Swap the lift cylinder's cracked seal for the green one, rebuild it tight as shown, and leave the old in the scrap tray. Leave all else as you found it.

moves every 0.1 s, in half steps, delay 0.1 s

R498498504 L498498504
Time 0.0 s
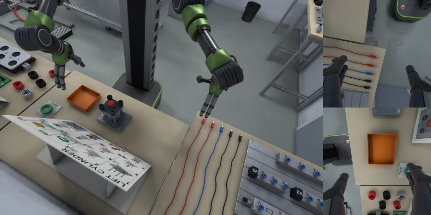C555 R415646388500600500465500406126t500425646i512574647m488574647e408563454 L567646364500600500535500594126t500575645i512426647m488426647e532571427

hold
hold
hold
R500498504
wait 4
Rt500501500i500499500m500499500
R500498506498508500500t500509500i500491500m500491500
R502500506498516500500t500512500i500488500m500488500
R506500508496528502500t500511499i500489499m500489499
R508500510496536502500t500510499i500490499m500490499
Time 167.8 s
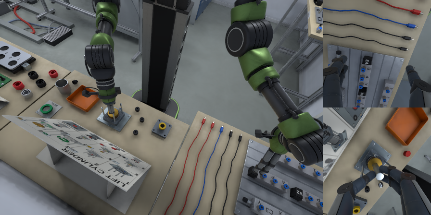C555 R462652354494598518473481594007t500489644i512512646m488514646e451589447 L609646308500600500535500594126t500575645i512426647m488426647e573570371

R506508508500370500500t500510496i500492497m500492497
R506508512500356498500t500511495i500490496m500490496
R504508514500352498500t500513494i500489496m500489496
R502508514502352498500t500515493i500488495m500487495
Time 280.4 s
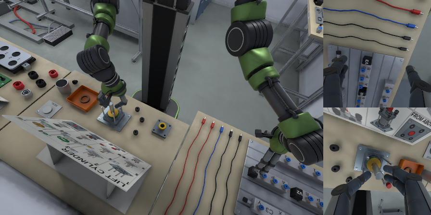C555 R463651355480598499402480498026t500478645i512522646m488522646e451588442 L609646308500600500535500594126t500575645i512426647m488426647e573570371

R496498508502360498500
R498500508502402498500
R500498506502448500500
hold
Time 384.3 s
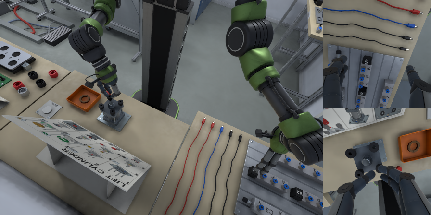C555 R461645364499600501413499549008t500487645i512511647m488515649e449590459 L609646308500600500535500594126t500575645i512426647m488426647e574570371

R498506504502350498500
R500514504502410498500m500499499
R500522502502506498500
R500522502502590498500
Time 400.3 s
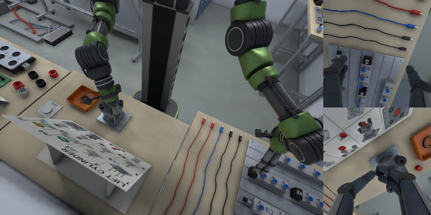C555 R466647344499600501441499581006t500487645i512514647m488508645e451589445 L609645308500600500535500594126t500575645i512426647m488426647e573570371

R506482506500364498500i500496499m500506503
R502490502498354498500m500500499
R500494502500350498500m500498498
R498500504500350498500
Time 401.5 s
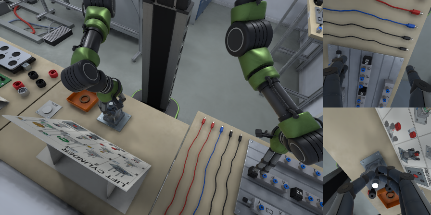C555 R467646346500600500422500437007t500487645i512511647m488511647e451580421 L609645308500600500535500594126t500575645i512426647m488426647e573571371

hold
R500510502500550500500
R500520500500598500500
R500520502500636500500
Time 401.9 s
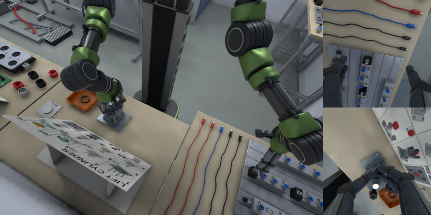C555 R467647346499600500414499448006t500487645i512511647m488511647e451581422 L609646308500600500535500594126t500575645i512426647m488426647e573570371

R502516504500646498500
R502514506498650498500m500501501
R502514506498650498500
R502512506498648498500m500502502
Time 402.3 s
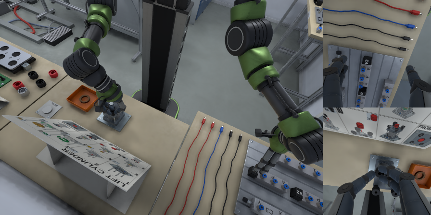C555 R466647345498600500405498530006t500487645i512511647m488510645e450586434 L609645309500600500535500594126t500575645i512426647m488426647e573570371

R502510506498636496500m500503503
R504498508498564496500m500503504
R508484510498474498500m500504504
R510478510500400498500
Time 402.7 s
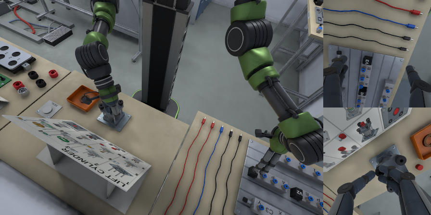C555 R466647345499600501440499580006t500487645i512514648m488508645e451589445 L609645308500600500535500594126t500575645i512426647m488426647e573570371

R508482506498364498500i500497498m500505503
R504488504498352498500i500498499m500501500
R500496504500348498500m500499498
R498500504500348498500m500498498
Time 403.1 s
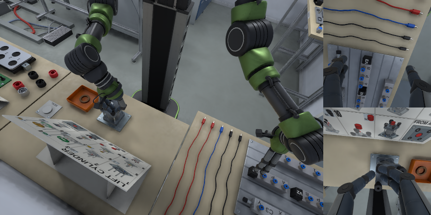C555 R467645346498600500401498517007t500487645i512511646m488513648e450587437 L609646308500600500535500594126t500575645i512426647m488426647e574570371

R498506504502352498500
R500514504502420496500
R502520502502514496500
R500520502502596498500
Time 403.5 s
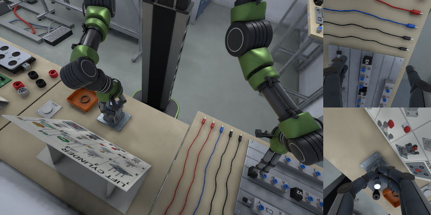C555 R467647346500600499413499451007t500487645i512511646m488512647e450582424 L609646308500600500535500594126t500575645i512426647m488426647e573570371

R500516504500634500500
R502514506500648498500
R502514506500650498500
R502512504500648496500m500502503
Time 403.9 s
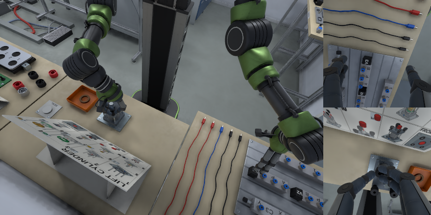C555 R467647345498600500403498524006t500487645i512511646m488510645e450585434 L609645309500600500535500594126t500575645i512426647m488426647e573570371

R502512506498644498500
R504502506496590498500
R508488510498500498500m500504504
R508480510500418498500i500499500
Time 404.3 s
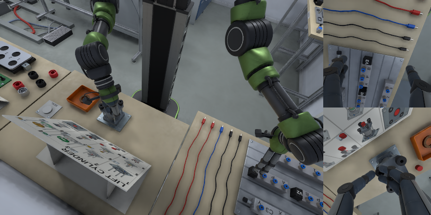C555 R466647344499600501441499581006t500487645i512513647m488508645e451588445 L609645308500600500535500594126t500575645i512426647m488426647e573570371

R508480508500372498500m500506503
R504486504498356498500i500497499m500501500
R502494504500350496500m500499499
R500498504500348496500m500498498
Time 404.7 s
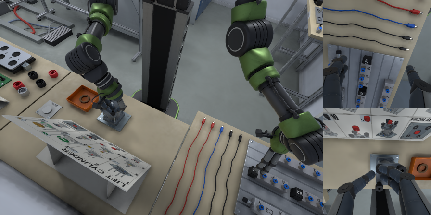C555 R467645346498600500403498523008t500487645i512512647m488513648e450587438 L609646308500600500535500594126t500575645i512426647m488426647e574570371

R498504504502348498500i500501500
R498510504502394498500i500501500
R500520504502486498500
R502520502502574498500
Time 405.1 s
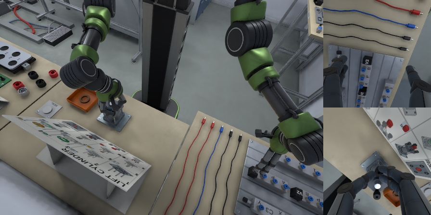C555 R467646346499600499413499450007t500487645i512512647m488511646e450582425 L609646308500600500535500594126t500575645i512426647m488426647e573570371

R500516504500626498500
R500514506500646498500
R500512506500650498500m500500502
R502512506500650498500i500499500
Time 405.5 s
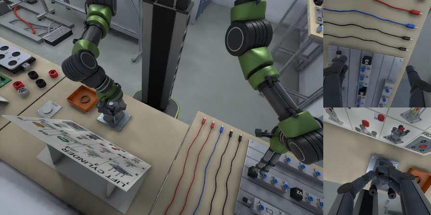C555 R466647345498600500402498517007t500487645i512512647m488511645e450585433 L609645309500600500535500594126t500575645i512426647m488426647e573570371

R502510504498646498500m500501503
R504506504496614496500m500501503
R506492506496528496500m500502504
R508482510498442498500
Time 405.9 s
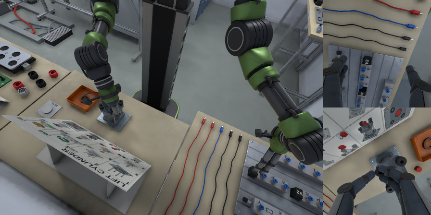C555 R466647344499600501441499581007t500487645i512512647m488511646e451588444 L609645308500600500535500594126t500575645i512426647m488426647e573570371

R510482510500382498500
R506484506498358498500i500498499
R502490504500350498500m500499499
R498496504500350498500m500499498
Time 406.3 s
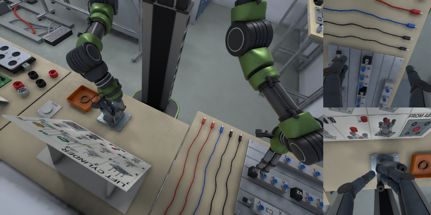C555 R467645346499600500404499530007t500487645i512511647m488513649e450587439 L609646308500600500535500594126t500575645i512426647m488426647e574570371

R498502504502350498500
R498510504502372496500
R500518502502456498500
R502522502502550498500
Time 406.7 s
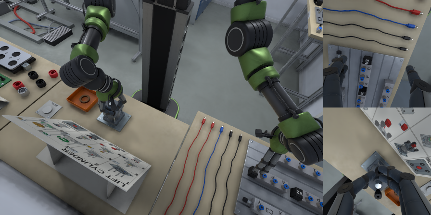C555 R467646346500600499413499451007t500487645i512511647m488512647e450582425 L609646308500600500535500594126t500575645i512426647m488426647e573570371

R500516502500616500500
R500514506500642498500
R500514508500650498500
R502512506500652496500m500500502
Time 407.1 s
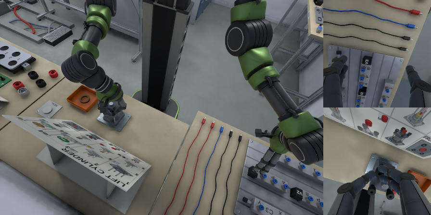C555 R467647345498600500401498510007t500487645i512511647m488511645e450585431 L609645309500600500535500594126t500575645i512426647m488426647e573570371

R502512506498648498500
R504510504498632496500m500501503
R506498506498556496500
R508484510498466496500i500501500
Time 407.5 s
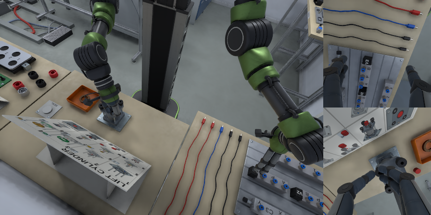C555 R466647344499600501440498580007t500487645i512511647m488512646e451588443 L609645308500600500535500594126t500575645i512426647m488426647e573570371

R510480510500396498500
R508482508498364500500
R504488504498352498500
R500494504500350496500m500500499
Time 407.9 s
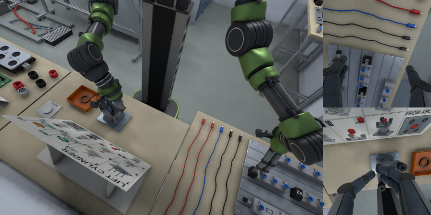C555 R467645346498600500407498536007t500487645i512512647m488512648e450587440 L609646308500600500535500594126t500575645i512426647m488426647e574570371

R496500504500350496500
R496506504502352498500m500500499
R498506504502388498500
R502502504
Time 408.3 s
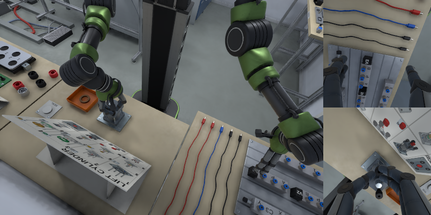C555 R467646346499600499413499451007t500487645i512512647m488512647e450583426 L609645308500600500535500594126t500575645i512426647m488426647e573570371

R502500506502476498500
R500498504
hold
hold
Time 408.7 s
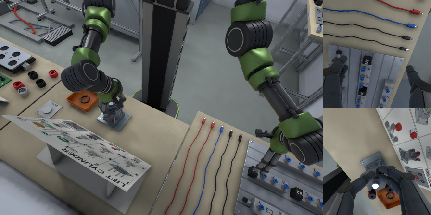C555 R467646346500600500423500436007t500487645i512512647m488512647e451580422 L609646308500600500535500594126t500575645i512426647m488426647e573571371

R498510500500550502500
R498520500500600502500
R498518502500636500500
R500514504500648498500
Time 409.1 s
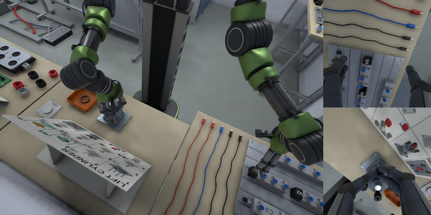C555 R467647345499600500406499466007t500487645i512512647m488511645e450582424 L609646308500600500535500594126t500575645i512426647m488426647e573570371

R500512508500650498500
R502512508500650498500m500501502
R502512506498646498500m500501503
R502510504496636498500
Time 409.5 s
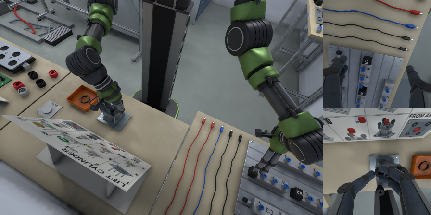C555 R466647345498600501414498551007t500487645i512512647m488511645e450587438 L609645309500600500535500594126t500575645i512426647m488426647e573570371

R504494504496568496500i500499500
R506478506498480496500m500501503
R498474512500412498500
R482478516498380500500
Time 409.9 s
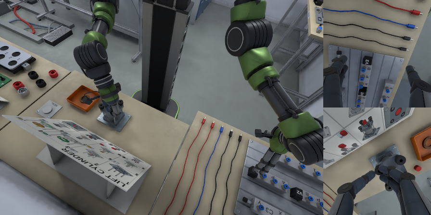C555 R466646345500600501432499573007t500487645i512512647m488512648e451589444 L609645308500600500535500594126t500575645i512426647m488426647e573570371

R460490526498368498500m500499499
R444496533498366498500
R440500533500366498500
R450502529502368498500m500500499
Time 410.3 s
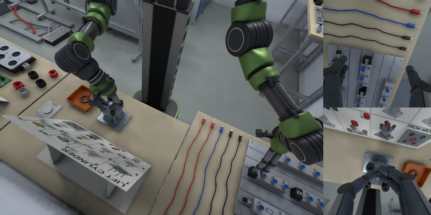C555 R460644349499600499400499506007t500487645i512511647m488511647e448587438 L609646308500600500535500594126t500575645i512426647m488426647e574570371

R468506520502400498500
R486510512502446498500
R496516506502518500500
R498520502502582500500
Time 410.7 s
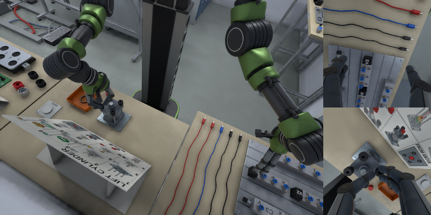C555 R455646352500600499410500457007t500487645i512511647m488511646e447584431 L609646308500600500535500594126t500575645i512426647m488426647e573570371

R498516502500626500500
R498514504500644498500m500501501
R500512504500650498500m500501502
R500512504500652498500m500502503
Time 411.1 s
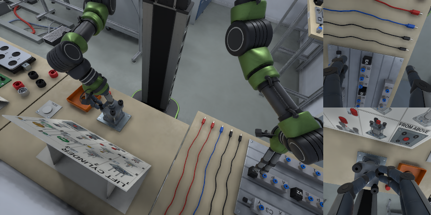C555 R454647351498600500403498525006t500487645i512511647m488510644e447587439 L609645309500600500535500594126t500575645i512426647m488426647e573570371

R502510506498646498500
R504510506496640498500m500503504
R506502506496586498500m500504504
R508488506496500498500m500506505
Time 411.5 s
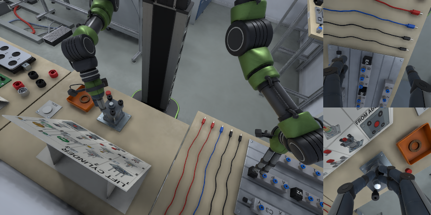C555 R453647351499600501454498589006t500487645i512512647m488508645e449590451 L609645308500600500535500594126t500575645i512426647m488426647e573570371

R510480508500422498500
R508480506500376498500m500508504
R504486504498358498500m500503500
R502494502498350498500m500499498
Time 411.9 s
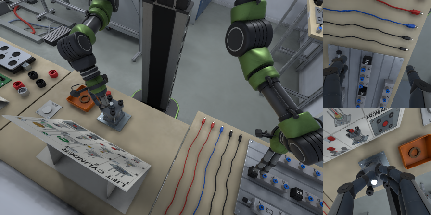C555 R454644351499600501423498563008t500487645i512512647m488514649e449589450 L609646308500600500535500594126t500575645i512426647m488426647e574570371

R500498504500348498500m500497498
R498504504500348498500
R498510504502386496500m500499499
R502520502502476496500
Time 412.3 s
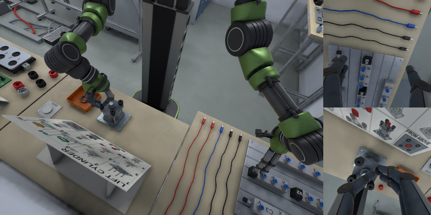C555 R454645352499600499402498481007t500487645i512511647m488512647e447586437 L609645308500600500535500594126t500575645i512426647m488426647e573570371

R502522502502566498500
R500516502500624500500
R500514504500646500500
R500514506500650498500
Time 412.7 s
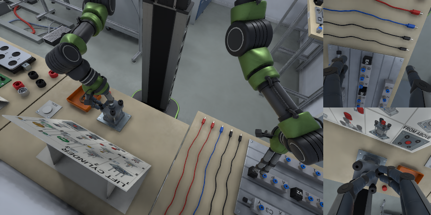C555 R454647351498600500401498514007t500487645i512511647m488512645e447587438 L609645309500600500535500594126t500575645i512426647m488426647e573570371

R500512506498648498500m500500502
R502512504498642498500m500501503
R504508504496622498500m500502504
R506494504496546498500m500504504
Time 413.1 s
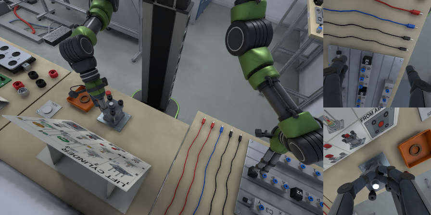C555 R453647351499600502446498584006t500487645i512512647m488509644e449589450 L609645308500600500535500594126t500575645i512426647m488426647e573570371

R508482506498460498500m500505504
R508480508500396498500m500506504
R506482504498364498500i500496498m500505502
R504490504498354498500i500498499m500500499
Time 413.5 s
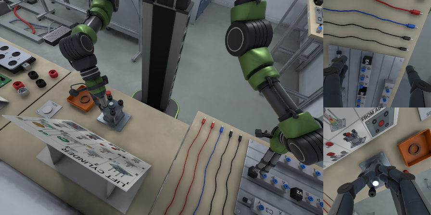C555 R454645351499600502430498571008t500487645i512512647m488513648e449590451 L609646308500600500535500594126t500575645i512426647m488426647e573570371

R502494504498350496500
R498500504500348496500
R498508504502354498500m500499499
R500516502502428498500
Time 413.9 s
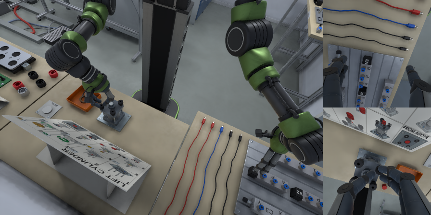C555 R454645352499600499400499491007t500487645i512511646m488512647e447587439 L609645308500600500535500594126t500575645i512426647m488426647e574570371

R502522502502524498500
R500518502500604498500
R500514504500638498500
R500514506500648498500
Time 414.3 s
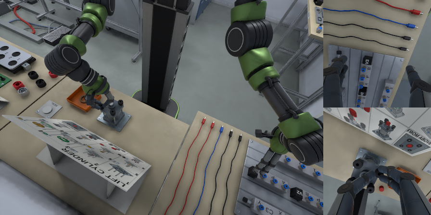C555 R454647351499600500400499504006t500487645i512511646m488511645e446586436 L609645308500600500535500594126t500575645i512426647m488426647e573570371

R502512504500650498500m500501502
R502512504498646498500m500502503
R502510504498640498500i500501500m500503504
R504502506496588498500m500504504
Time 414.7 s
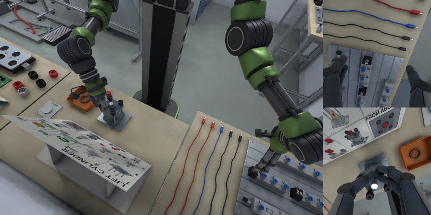C555 R453647351499600502438498579006t500487645i512512646m488509644e448589449 L609645309500600500535500594126t500575645i512426647m488426647e573570371

R508488506496502498500i500499500
R510480508498424498500m500506504
R508480506500376498500m500507504
R504484504498356498500m500502501
